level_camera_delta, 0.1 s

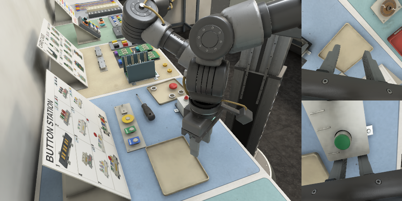R 147 591 551, 0 100 0, 95 0 31, 22. L 95 445 363, 0 100 0, -65 0 -76, 46. Base. Camera 617, -5 62 78, 100 8 0

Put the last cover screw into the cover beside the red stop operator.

R500491500500500500500 L500500500 B500500500
